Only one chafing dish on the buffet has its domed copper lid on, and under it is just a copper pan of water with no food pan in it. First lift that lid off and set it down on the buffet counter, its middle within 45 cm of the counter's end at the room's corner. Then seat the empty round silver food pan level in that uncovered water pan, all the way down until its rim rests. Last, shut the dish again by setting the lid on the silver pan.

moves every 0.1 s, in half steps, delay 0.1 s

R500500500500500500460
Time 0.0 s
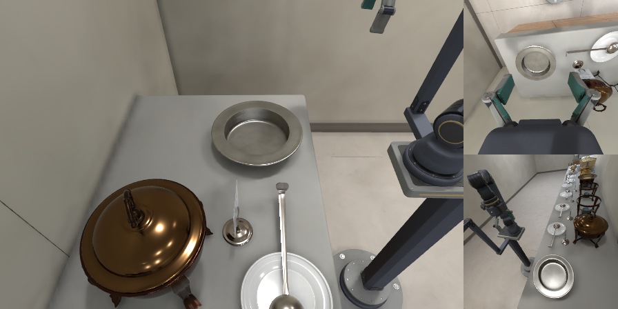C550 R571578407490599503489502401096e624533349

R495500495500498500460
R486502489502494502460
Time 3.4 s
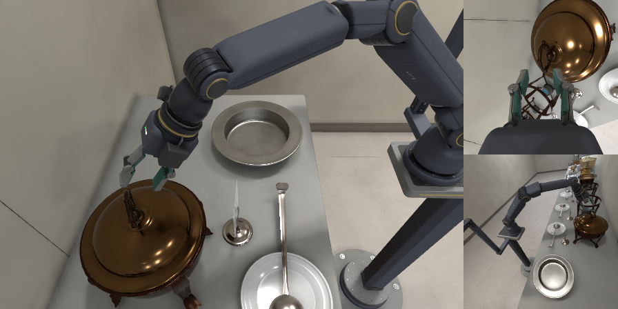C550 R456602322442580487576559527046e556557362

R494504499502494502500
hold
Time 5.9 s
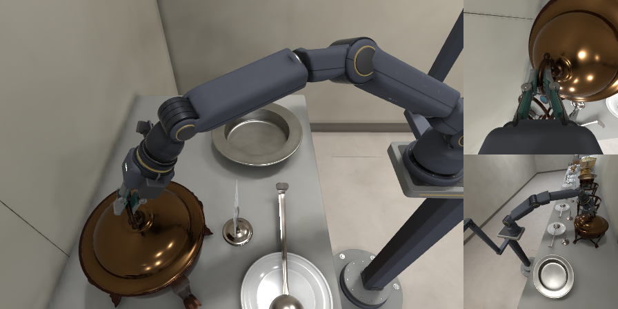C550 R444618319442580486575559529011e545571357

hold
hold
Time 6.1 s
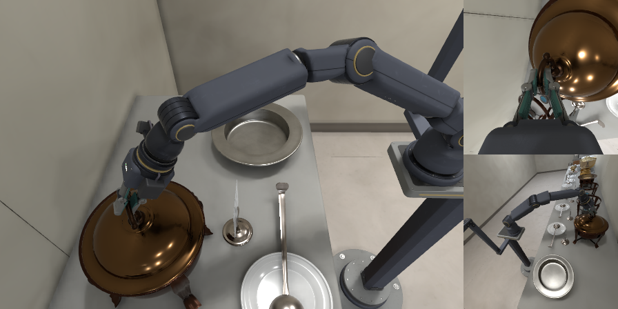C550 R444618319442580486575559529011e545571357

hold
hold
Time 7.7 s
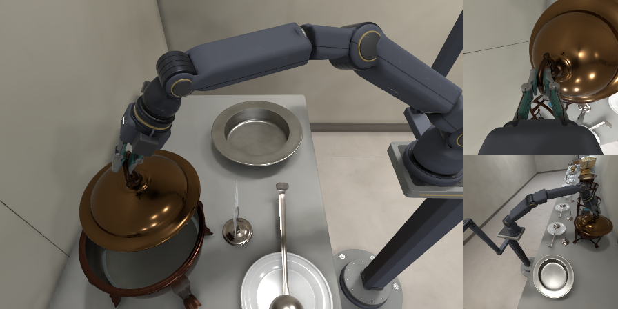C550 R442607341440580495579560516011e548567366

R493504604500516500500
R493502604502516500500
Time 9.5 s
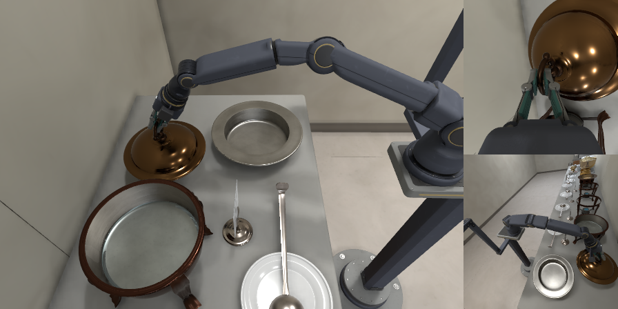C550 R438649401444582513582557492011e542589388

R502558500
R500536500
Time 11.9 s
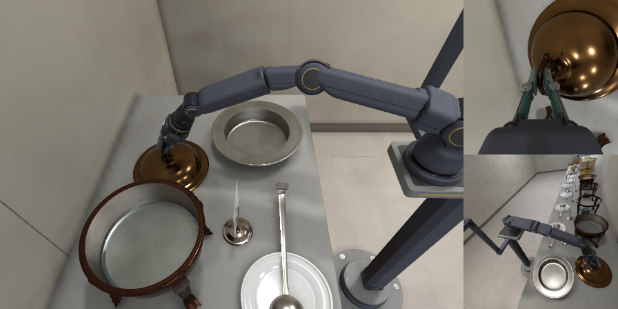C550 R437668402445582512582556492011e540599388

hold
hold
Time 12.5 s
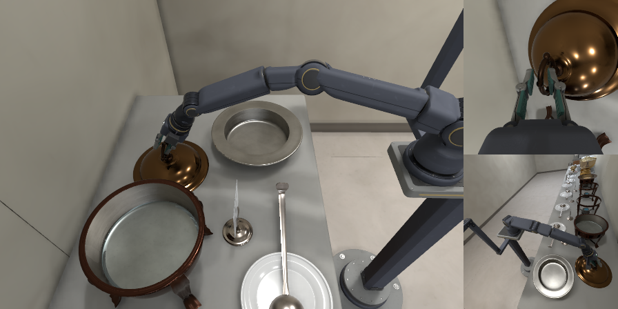C550 R437668402445582513582556492026e540599387

hold
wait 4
R509490498500500500506
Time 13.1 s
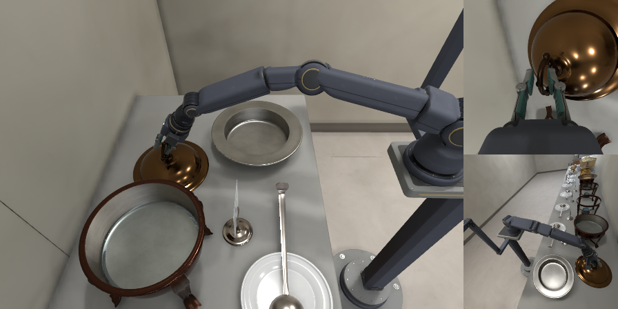C550 R437668401445582513582556492026e540599387

R519476497e514458515
R533456496e527428519
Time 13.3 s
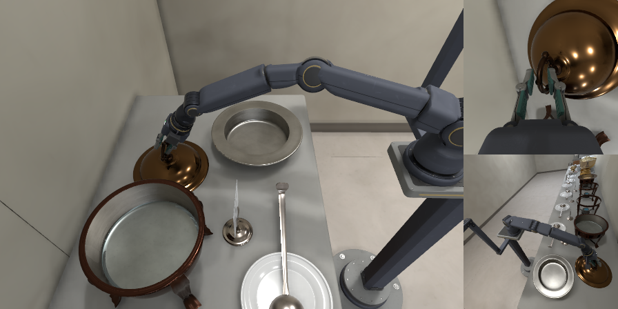C550 R440666401445582513582556492026e541595389

R552448495500500502500
R576460508501496508500
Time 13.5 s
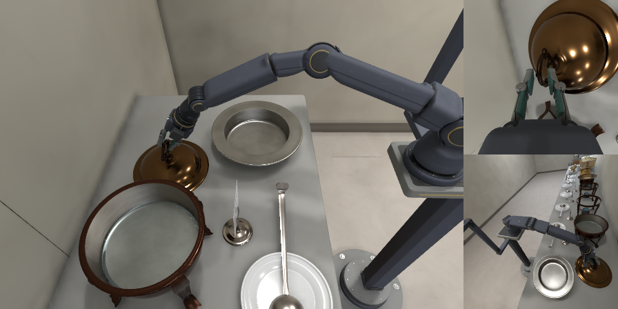C550 R445660401444582513582557492028e545584391

R594480517499492514500
R604496523499490518500
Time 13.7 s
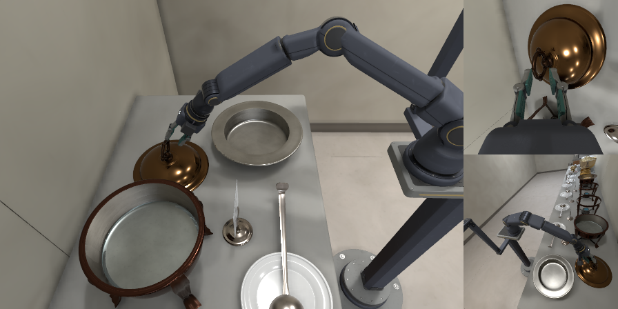C550 R455658402439578511578562494032e552572392

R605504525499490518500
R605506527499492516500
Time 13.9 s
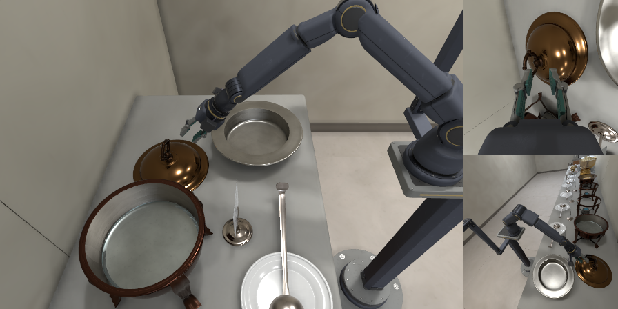C550 R467658405433574508574567497032e557564391

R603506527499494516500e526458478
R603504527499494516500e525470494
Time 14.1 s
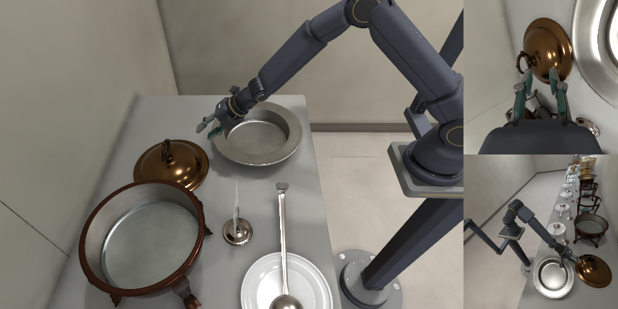C550 R478658408428569507569572498032e560559388

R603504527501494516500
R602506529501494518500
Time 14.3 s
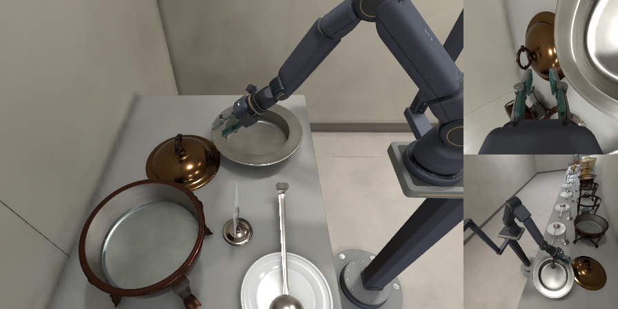C550 R490659411424565505565576500032e564557389

R603506527499494518500
R603504527499494516500
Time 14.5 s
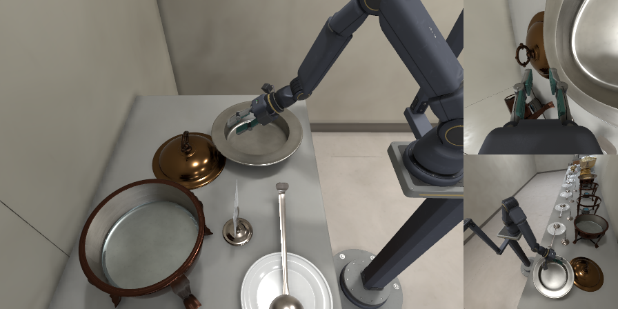C550 R501659414419559503559581501032e567556394

R600504529501494516500
R600506529501494516500
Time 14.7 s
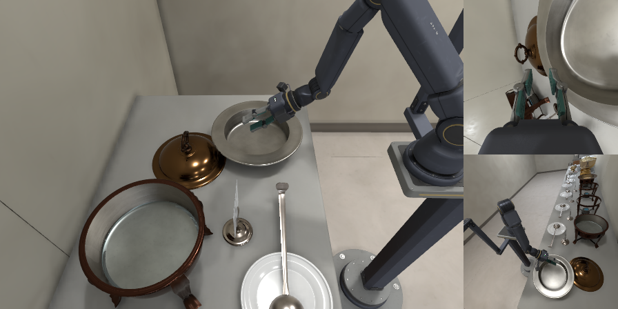C550 R512659417416554502554584502032e571557399

R601506527499494516500e530524560
R603506527499496516500
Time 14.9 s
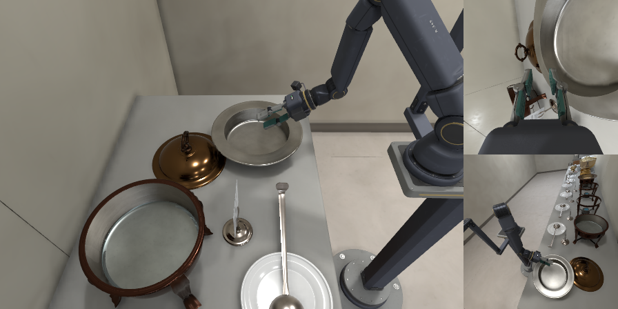C550 R524660419413549500549587503032e574559406

R602508529499498516500
R602512529499498516500e521550563
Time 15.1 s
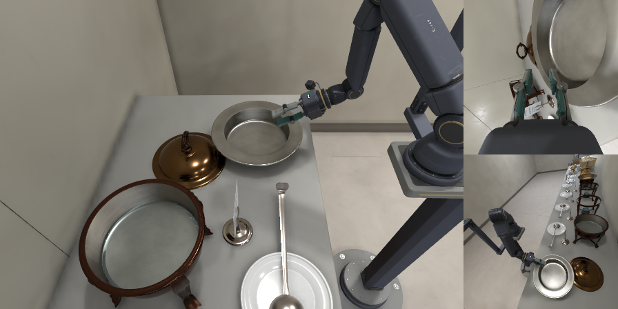C550 R532660422411545499545589503032e576560409

R600520529499496518500e497572558
R591540525499496518500e492604566
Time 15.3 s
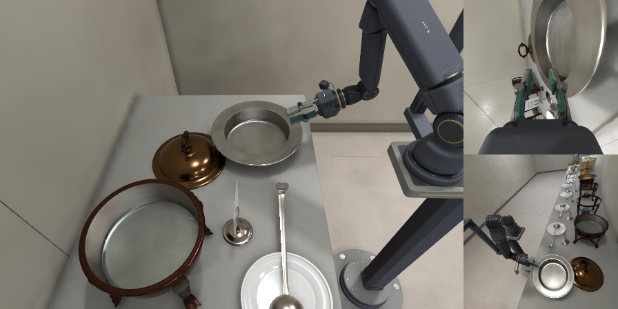C550 R546662425407537498537593502032e579569419

R579558523498498520500e500626569
R554566516499500518500e500626555
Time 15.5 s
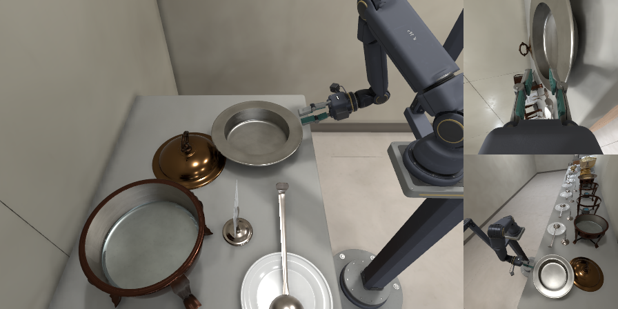C550 R555668428405530497530595502032e579583427

R527566507497500514500e507606538
R509548504499500508500
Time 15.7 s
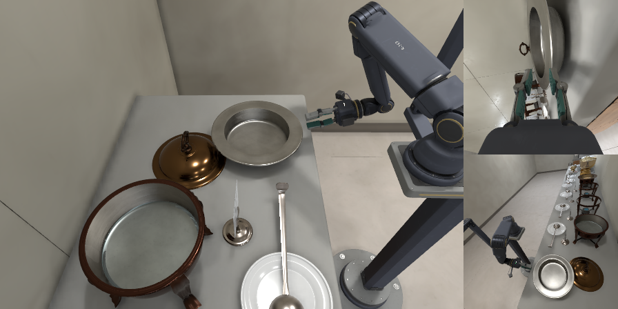C550 R558673429403526497526597501032e579589429

R502526502499500504500
R500512500
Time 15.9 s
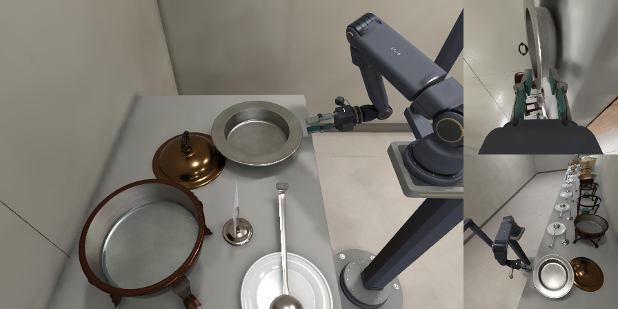C550 R559678429403522496522597500032e581599432

hold
hold
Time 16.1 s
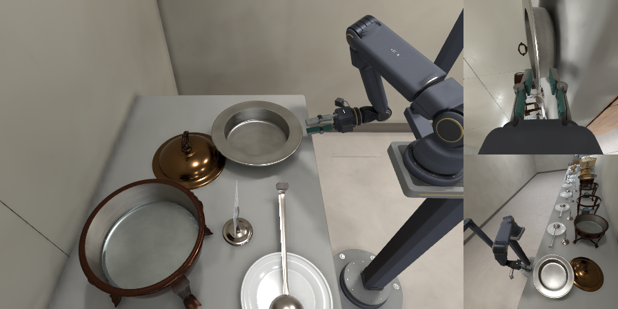C550 R559679429403523496523597500032e581599433

hold
R494500501501500504500
R486500499501500508500
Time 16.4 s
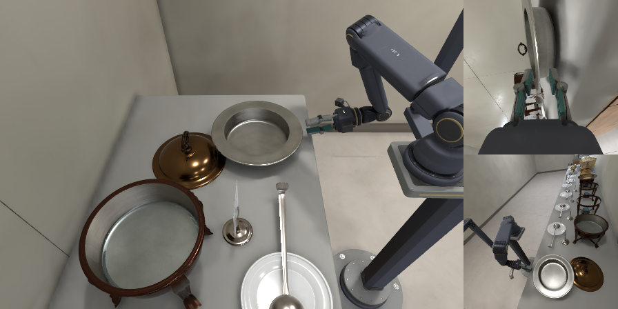C550 R558679429403522497522597501032e581599433

R476502500499500514500
R467504500498500520500
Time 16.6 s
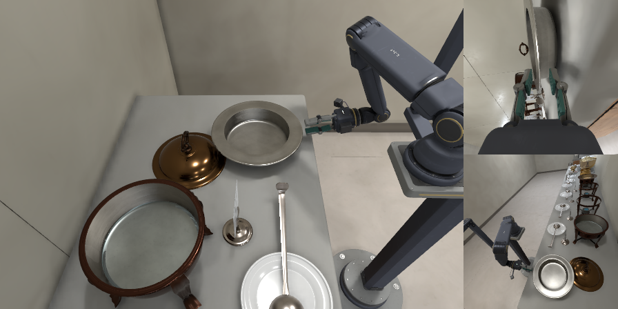C550 R556679429402518496518598501032e581601433

R461504501500500524500e488542498
R464502499500500522500e475544491
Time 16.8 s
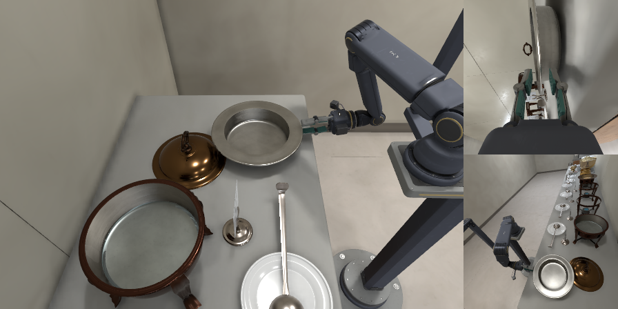C550 R552679429401510496510600500032e580606433

R468502498499500514500e477528490
R472502499499502508488
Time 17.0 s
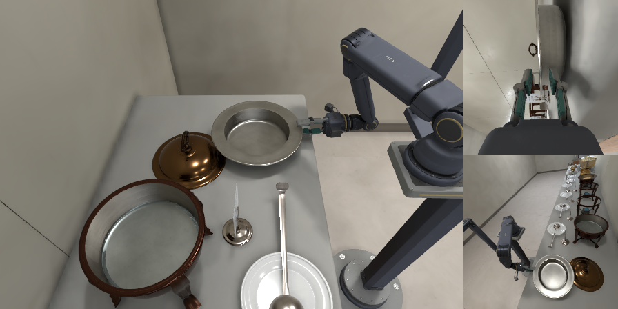C550 R548680429400502496502600500032e578609432

R478500500
R486500499500500500500
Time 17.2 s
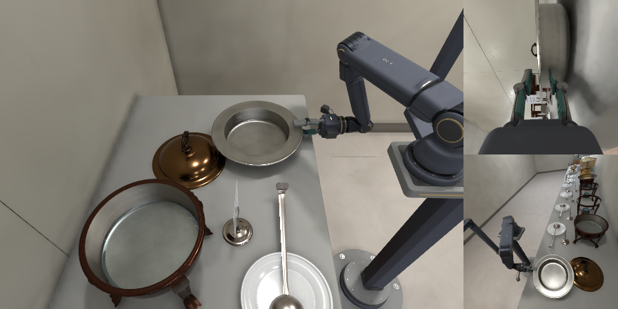C550 R545680429400500497500600500032e577610432

hold
hold
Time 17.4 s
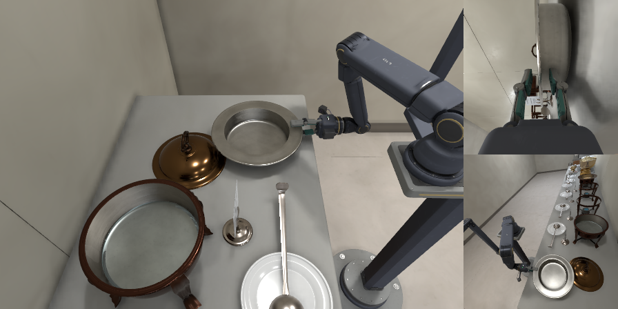C550 R544680429400500496500600500031e576609431

hold
R500500500500500500478
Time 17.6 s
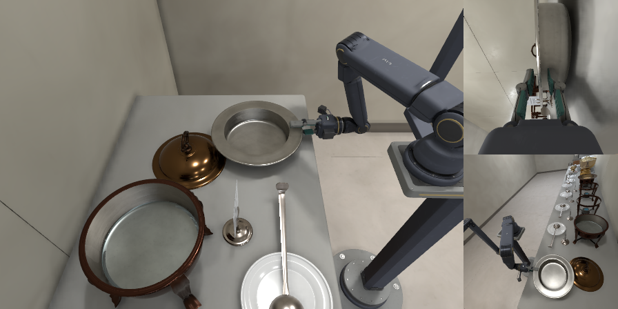C550 R544680429400500496500600500020e576609431

hold
hold
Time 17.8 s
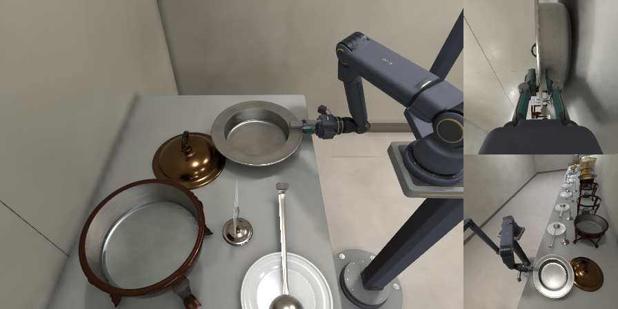C550 R544680429400500496500600500013e576609431

hold
hold
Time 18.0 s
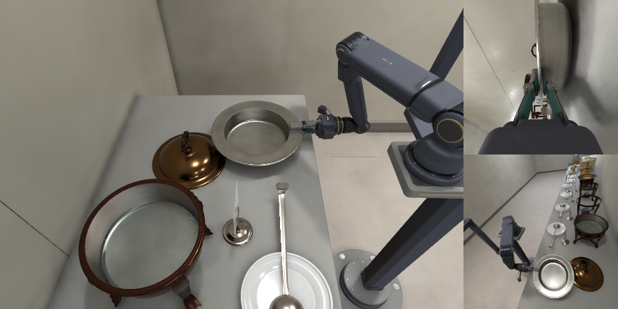C550 R544679429400500496500600500003e576609431

hold
hold
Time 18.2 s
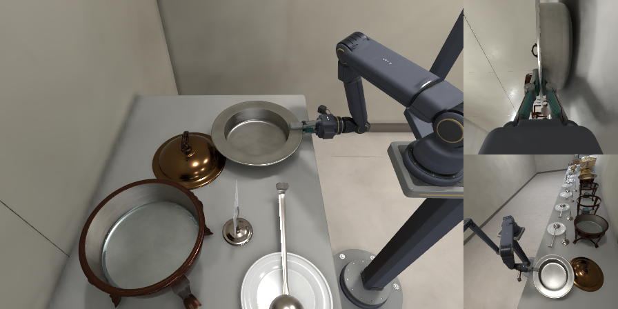C550 R544679429400500496500600500003e576609431

hold
hold
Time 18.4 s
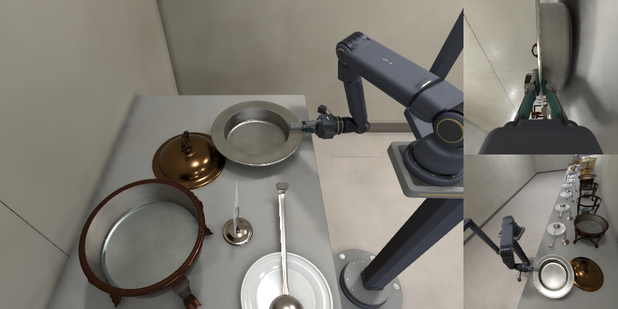C550 R544679429400500496500600500003e576609431

hold
R500494502
R500484502500498498500
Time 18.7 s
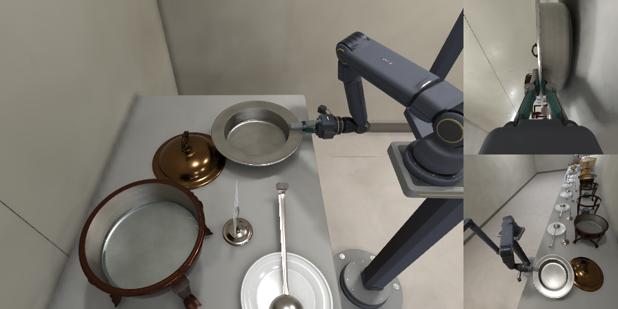C550 R544679429400500496500600500003e576609431

R499464504500496500500
R499446506500492502500
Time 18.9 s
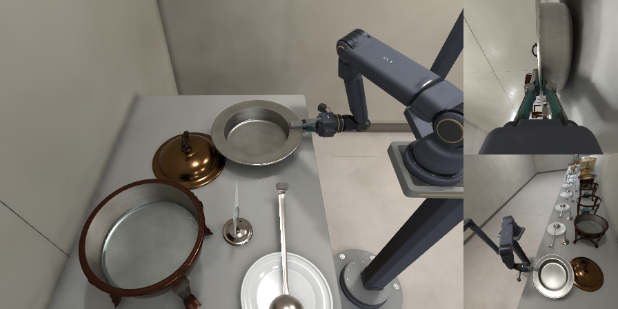C550 R544676429400502495502600500003e576605431

R493422505501490506500
R486406499501490508500e494426479
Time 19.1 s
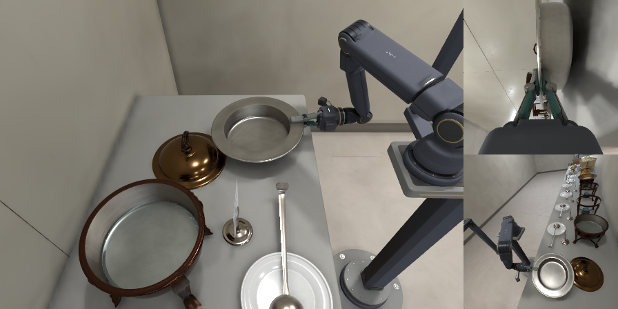C550 R544668430400503491503600500003e575596429

R477402490499492508500e504416476
R467406478499490508500e515412474
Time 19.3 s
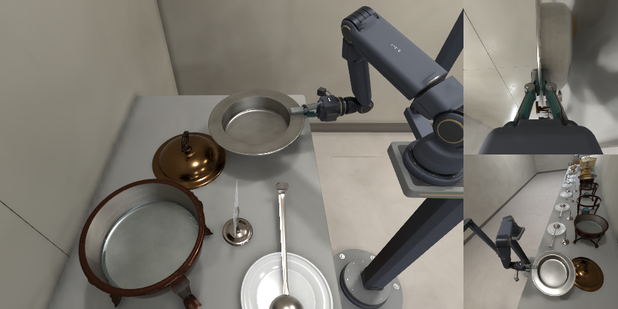C550 R541658429401503488503600500003e575586425

R456412463498490510500e506422465
R448422450500492510500e505430462
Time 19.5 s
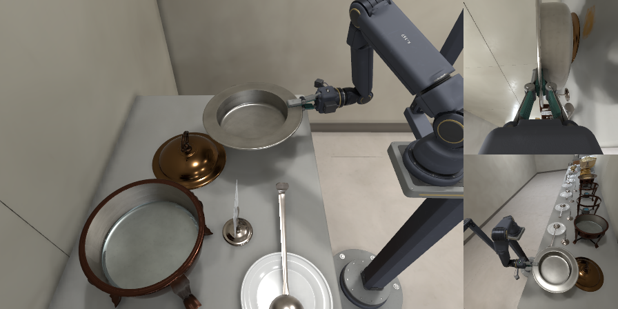C550 R538650426401503484503600500003e576580423

R442434441e507440463
R439444434499496508500
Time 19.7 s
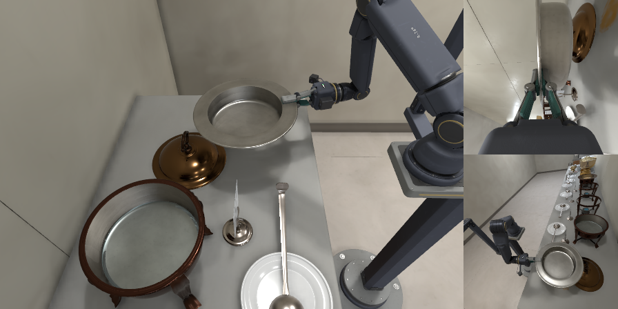C550 R530641418401502483502600501003e577567416

R438450430
R436454427499496506500
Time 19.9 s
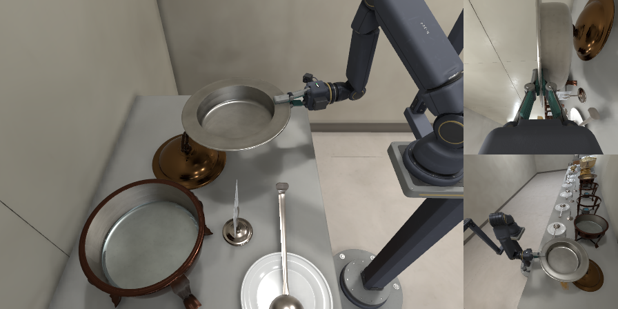C550 R523636411402502482502600500003e575561409

R436458425
R439460420499498508500
